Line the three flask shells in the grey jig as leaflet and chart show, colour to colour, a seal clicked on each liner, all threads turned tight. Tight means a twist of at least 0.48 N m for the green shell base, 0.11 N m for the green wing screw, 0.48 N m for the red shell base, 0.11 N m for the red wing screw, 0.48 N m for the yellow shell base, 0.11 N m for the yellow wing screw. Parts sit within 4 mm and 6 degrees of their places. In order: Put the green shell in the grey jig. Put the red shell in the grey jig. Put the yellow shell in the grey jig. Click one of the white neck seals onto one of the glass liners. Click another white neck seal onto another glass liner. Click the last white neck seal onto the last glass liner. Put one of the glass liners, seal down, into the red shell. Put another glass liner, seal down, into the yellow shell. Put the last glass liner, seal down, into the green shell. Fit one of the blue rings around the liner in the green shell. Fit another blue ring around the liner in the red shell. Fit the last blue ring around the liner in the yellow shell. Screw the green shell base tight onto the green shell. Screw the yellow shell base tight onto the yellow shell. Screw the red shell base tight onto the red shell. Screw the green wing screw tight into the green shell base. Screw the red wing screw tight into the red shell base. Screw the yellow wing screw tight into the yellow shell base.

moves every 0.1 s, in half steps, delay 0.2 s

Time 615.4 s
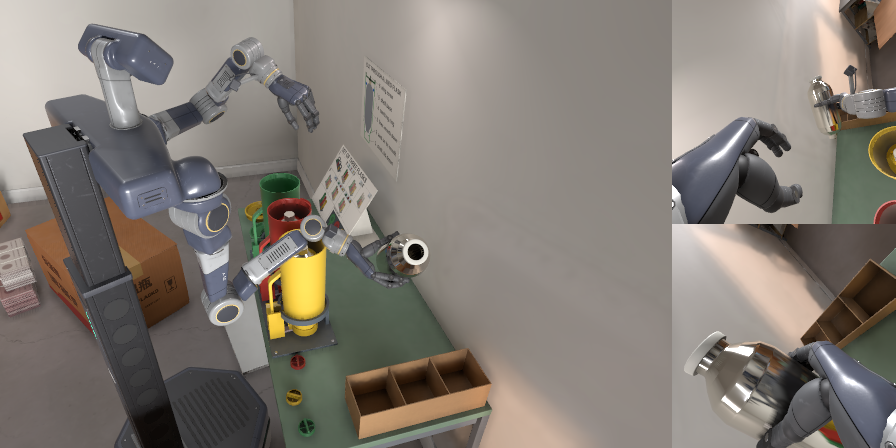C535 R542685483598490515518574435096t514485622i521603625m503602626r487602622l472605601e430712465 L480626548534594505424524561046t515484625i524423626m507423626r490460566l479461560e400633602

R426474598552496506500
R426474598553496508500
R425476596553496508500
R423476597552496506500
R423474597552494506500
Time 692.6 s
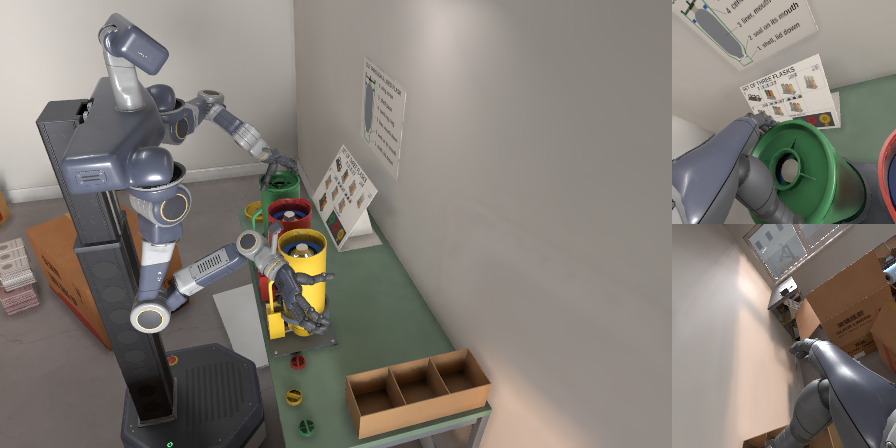C535 R501687443595531495493505400096t516474615i521620615m504620616r488620613l472616594e389710456 L454701600500600500433500426096t517533610i521376612m504375613r487378612l472384594e389647643

L491502501500592500500t499494504
L494504501500590500500r500504501e423436492
L499504503499578498500t498496503r501504502e457422491
L500502504498564497500i500501501r501505502
L498502504498558497500t497496502r501503501
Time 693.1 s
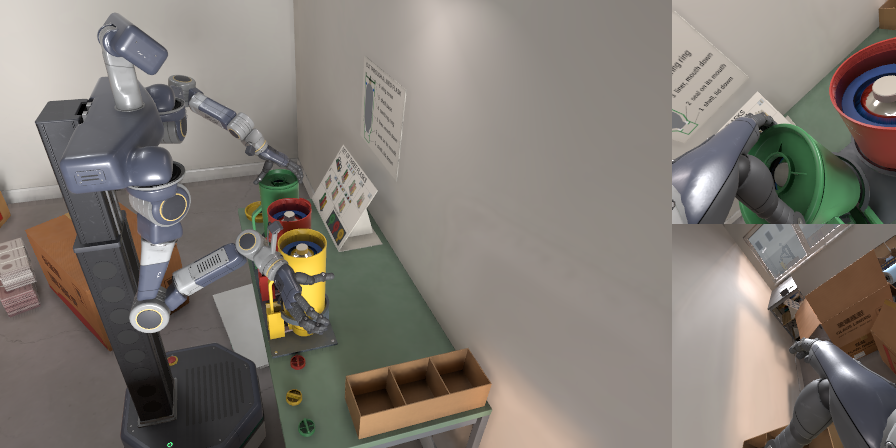C535 R500687443595531495493505400096t516474615i521620615m504620616r488620613l472616594e389709455 L453701599498600500400498493096t517530612i521379613m504377614r487378613l473388597e366634644

L498502504499558498500
L499502505499560498500i500502501m501502501r501505502e499528503
L500500504498560497500t496499500i500504501m501504501r501505502
L501500502498564497500t496498501i500504502
L501502502499578498500t496497501i500504502e535566507
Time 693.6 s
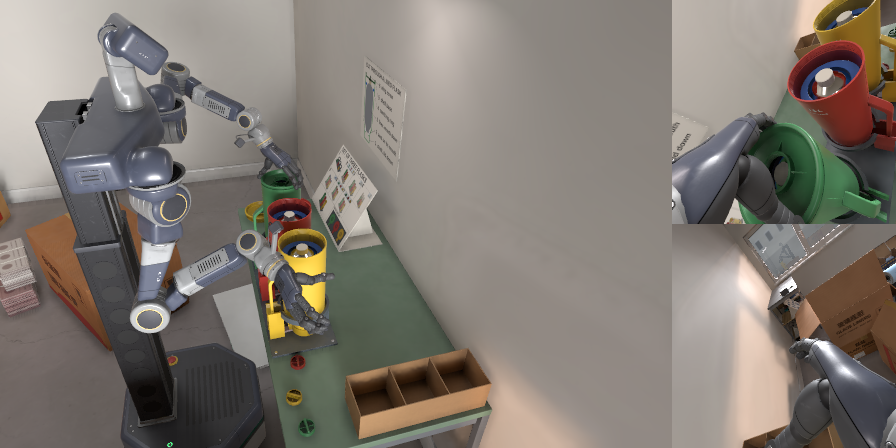C535 R500687443595531495493506400096t516474615i521620615m504620616r488620613l472616594e389710456 L453701600498600501412498548096t518528614i521378613m503376614r487378612l473388597e364627643

L503502501497594499500t496496502
L503500501497600499500i499504502m501505502e578538505
L503500501497600499500t495496502i499506503r501506503
L502500499497602499500t494494503m501506502e595510495
L501500497497602499500
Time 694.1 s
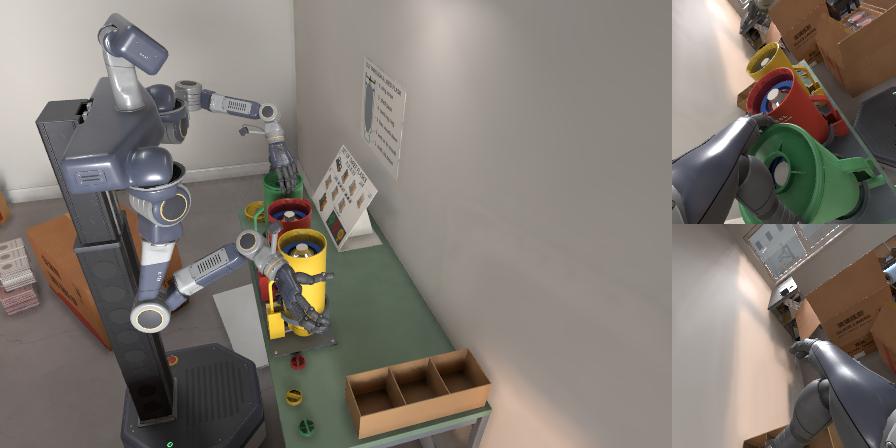C535 R500687444595531495493505400096t516474615i521620615m504620616r488620613l472616594e389710456 L453701601499600501468498595096t519528614i521379614m504377614r487378612l473388596e375641645

L501500497497602499500t493492504e603496481
L502500496497598502500i500506503m502505502r501506503
L502500496497576502500t492491504e573492478
L501500495498552501500
L500500496498528501500t492489505i499507503m501505502r501508503
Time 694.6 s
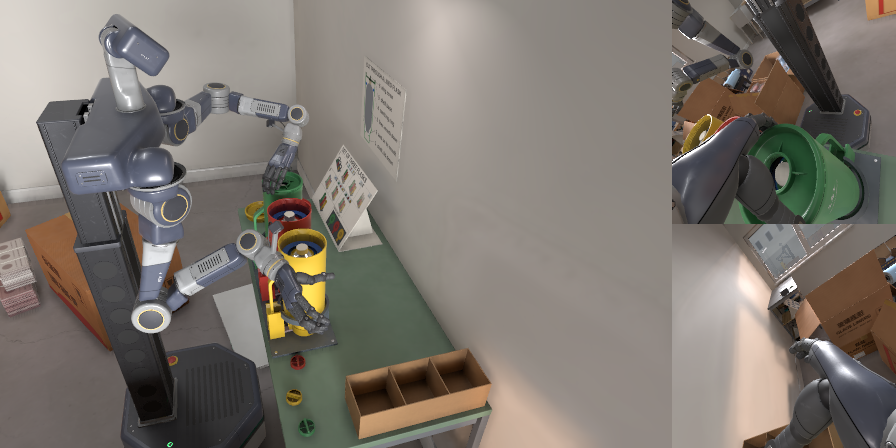C535 R500687444595531495493505400096t516474615i521620615m504620616r488620613l472616594e390710456 L453701601500600501556499583096t518528614i521380614m504378615r487379613l473388596e399642641

hold
Lt492488505i499508503m501507502
hold
Lt495490505i499506503m501506502r501506503l499498498
Lt498497502i500502501m501502501r500502501l500499500
Lt500501499i500499499m500499499r500499499
Lt499503498i500498498m500498498r500498498l500498498
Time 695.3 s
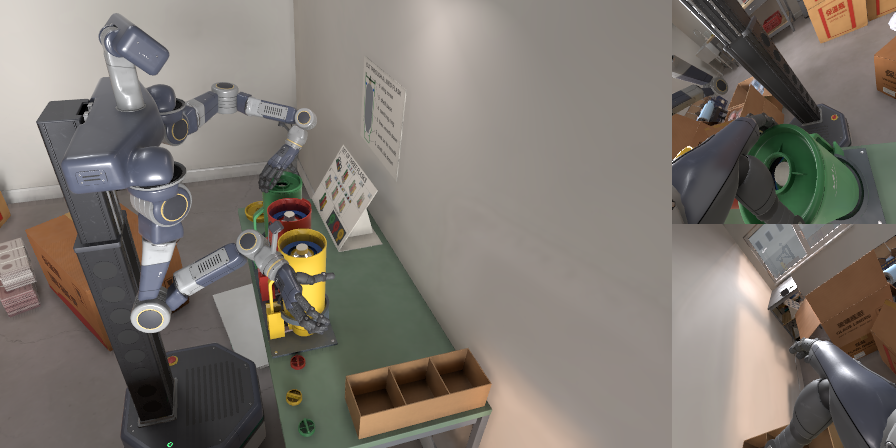C535 R500687444595531495493505400096t516474615i521620615m504620616r488620613l472616594e389710456 L453701602500600501573499568096t518528614i522381615m504378615r487379613l473388596e405640639

Lt498504497i500497497m500497497r500497497l500497497
Lt498505496i500496497m500496496r500496497l500496496
L498500497498502501500t498503497m500497497
Ll501499499
L499498498500496500500t499503496i499498498m500497498r500495495l501497497
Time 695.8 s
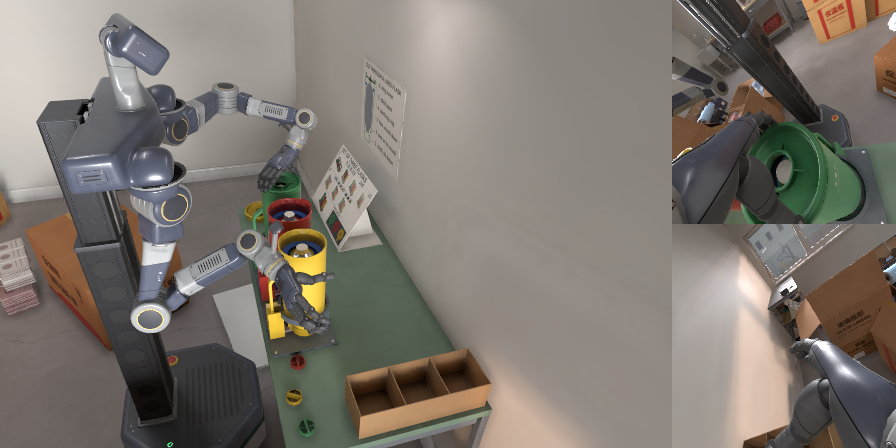C535 R501687444595531495493505400096t516474615i521620615m504620616r488620613l472616594e389710455 L453701601500600500574500567096t518533610i522376611m504373611r487375609l472384593e405641639

L499496498500476500500t498503495i499497497l499493493
L496494498500454500500t497503496i499496497l498491491e460500515
L495492499499426498500t498501499
L493488497499402498500t499500501e411506523
L495490496500392500500e397498519
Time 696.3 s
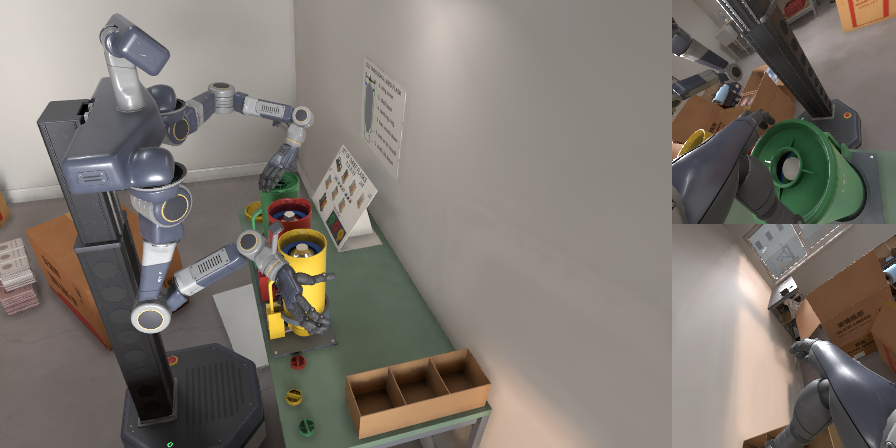C535 R501687444595531495493505400096t516474615i521620615m504620616r488620613l472616594e389710455 L453701601500600500556500583096t515537605i521372607m504370609r487369604l470376585e401641641

L497494495500390500500e395496511
L500498496499390498500l500499499e395488504
L500500496501392497500
L498500497501402497500e428456492
L500498496499414498500
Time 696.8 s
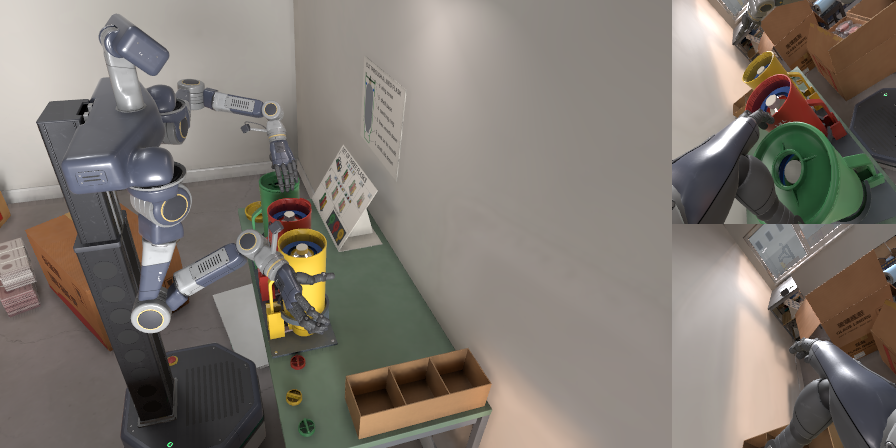C535 R500687444595531495493505400096t516474615i521620615m504620616r488620613l472616594e389710456 L453699600499600500458499591096t515537606i521371607m504370608r487369604l470376584e375640645

L501498497500424500500e479412489
L501500497502434499500e503414486
L500498496502444499500e504448491
L497498495499448498500e499492498
L498500497499446498500e505520504
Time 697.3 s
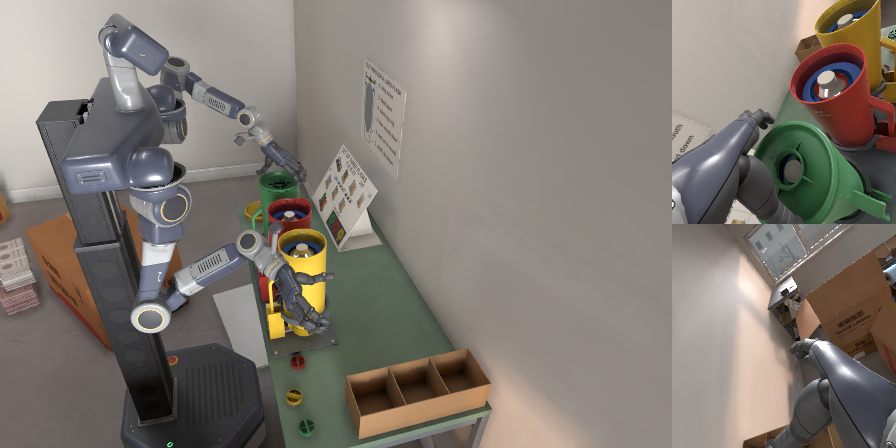C535 R501687444595531495493505400096t516474615i521620615m504620616r488620613l472616594e389710456 L453699600499600501408499539096t515537606i521371607m504370608r487369604l469375584e364622642

L499500498500440500500
L502500499502434499500
L503502501502430499500
L503504501502416499500e582552512
L502506499502402499500
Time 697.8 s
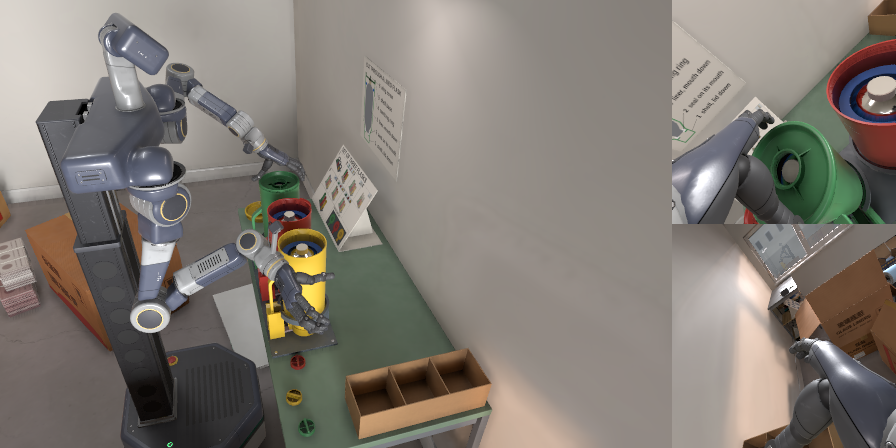C535 R500687444595531495493505400096t516474615i521620615m504620616r488620613l472616594e389710455 L453700599500600500401500484096t515537606i521371607m504370608r487369604l469375584e367627644

L502504499502412499500e618540495
L500504500501436502500t500497503i500503503m500503503r501503503l501503504
L497502499501464502500t500490509i500511510m500512510r501512510l502510511
L496502498t500488509m500512510l502511511
L497502499501498502500t501492507i500506505m500505504r500506505l501504504
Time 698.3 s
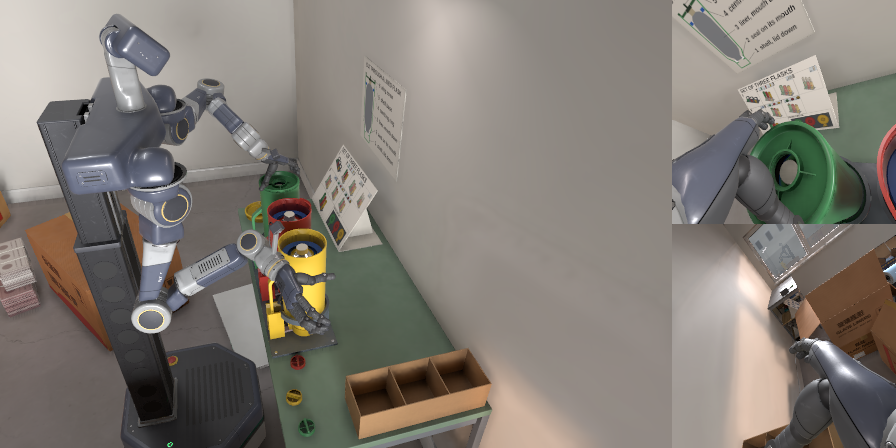C535 R501687444595531495493505400096t516474615i521620615m504620616r488620613l472616594e389710456 L454701600501600499436500423096t515535608i521372609m504371610r487371606l470377586e391639644

L497504499501502502500t501497502i499501499m500497496
L497504499501518502500t501498500i499500498
L497504499501538502500i499501499r500501500
L496502500500562500500t498495503i500505503m500503502r500502501l501503503e417472510
Re500498500 L494502501500582500500t498494504
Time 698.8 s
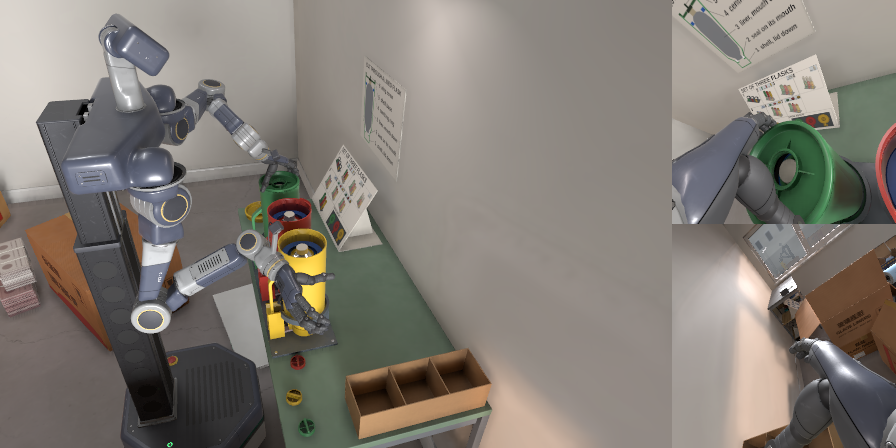C535 R501687443595531495493506400096t516474615i521620615m504620616r488620613l472616594e389710456 L454701599500600500431500427096t517532611i520376612m504375613r488379613l471383592e392640643

L494502501500592500500r500501500
L494504501500592500500i500502501r500501500e417436489
L496504500500578500500
L498502504499562498500e473446486
L498502504497554499500t498495502i500504502e483476491
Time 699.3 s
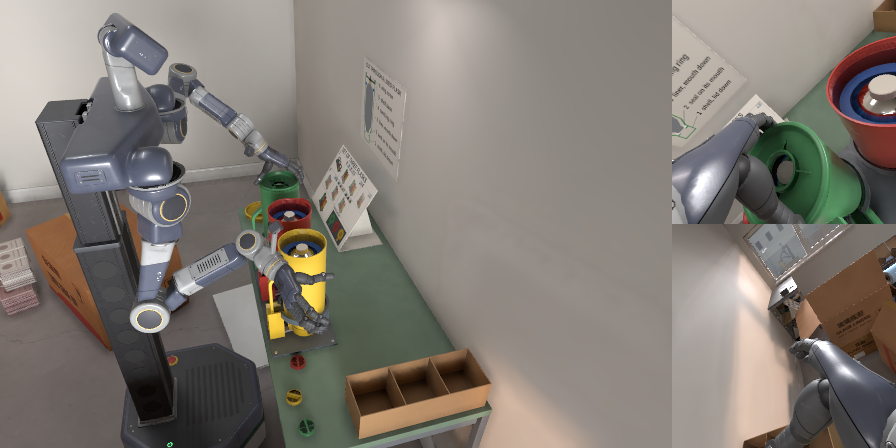C535 R500687443595531495493505400096t516474615i521620615m504620616r488620613l472616594e389710455 L453701599499600501400499495096t517531612i521377613m504376614r487379612l472386595e369627644

L499502505499552498500i500506503m501505502
L500502504499552498500e482538506
L501502502499554498500t496498501i500508504m501507502r501504502e477586512
L500502500499556498500e483606510
L498502501499570498500t495497502i499509505r501505502
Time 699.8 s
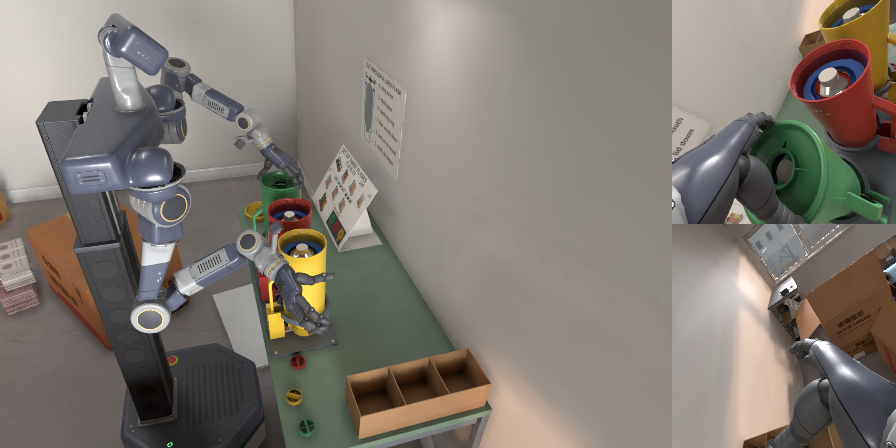C535 R500687443595531495493506400096t516474615i521620615m504620616r488620613l472616594e389710456 L453701600499600501410499543096t519526615i521376612m504374614r487378612l472386595e365622643

L498502501497584499500
L500502500497592499500e563552504
L500502500497594499500t496492504i499508504m501506502r501503502e576528503
L500502500497594499500
L502502499497594499500t496490505i499509504r501504502e595506495
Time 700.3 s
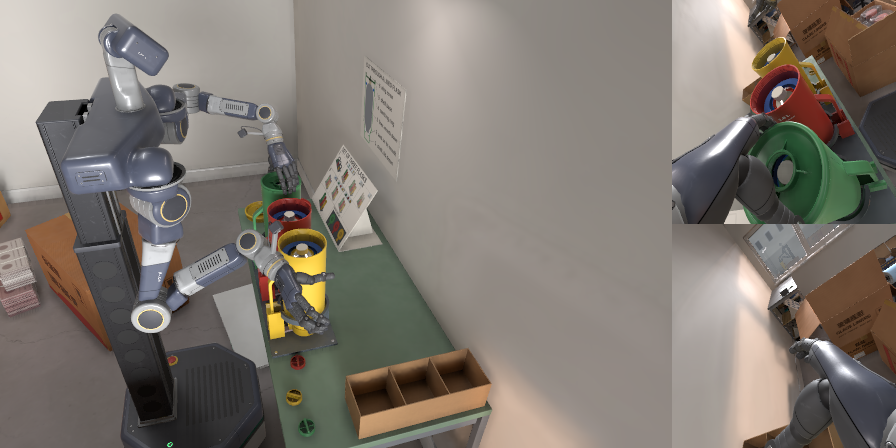C535 R500687444595531495493505400096t516474615i521620615m504620616r488620613l472616594e390710456 L453701600499600501461499592096t518529613i521378614m504377614r487380612l472386595e370643645

L502502499500594500500t496489505i499510504m501506502r501505503
L502502499500592500500e591484485
L501502497498574501500t496488506m501507503r501506503e572482485
L499502498498550501500t495487506i500511505r501507503
L499502498498528501500t492486507i500511505m502507503r502507503
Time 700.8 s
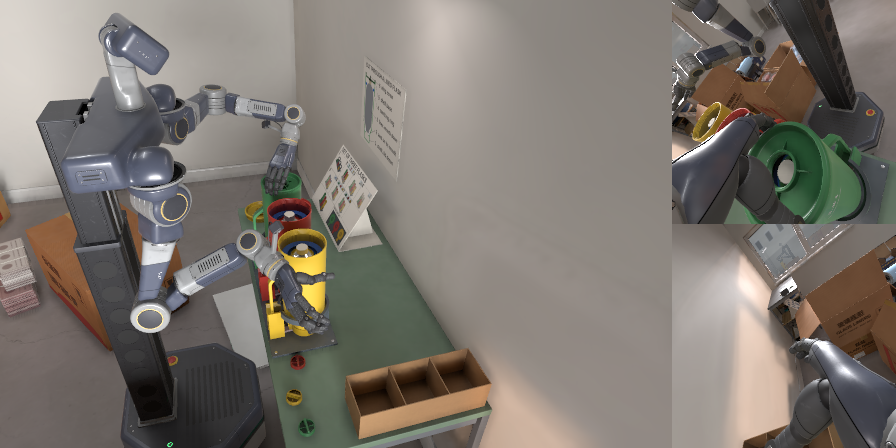C535 R501687444595531495493505400096t516474615i521620615m504620616r488620613l472616594e389710455 L453702601500600501542499591096t519529613i520379614m503377614r487380614l472386595e394643643

L499502498498514501500t490485507i501511505m503507502
Lt489484507i501512505
Lt488483507m503508502
Lt487482507i501513505r503506503
L498502497500512500500t487481508i501513506r503507503
L498502497498520501500
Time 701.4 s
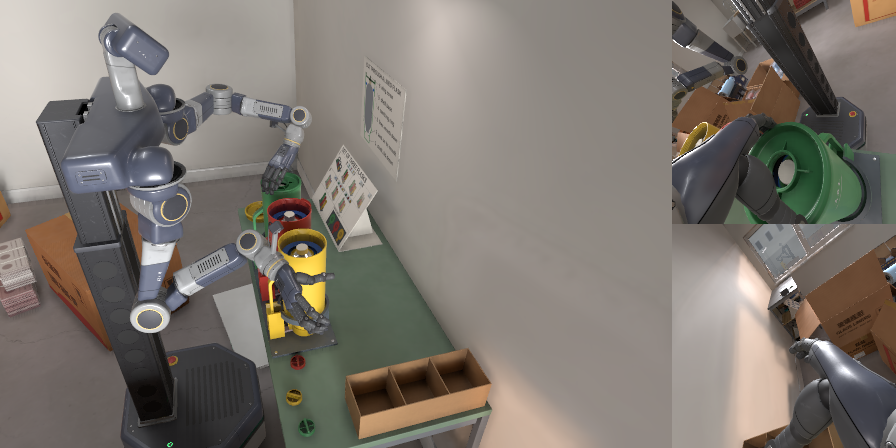C535 R500687444595531495493505400096t516474615i521620615m504620616r488620613l472616594e389709455 L453702601500600500555500583096t521529614i520380614m503378615r487382615l472386595e399642641

L501502497498526501500t487480508i501514506m504509503r503509503e525492492
L501502497498526501500t487479508i501515506
L498502497498518501500t486478509i501516506m504510503
Lt485476509r503508503
hold
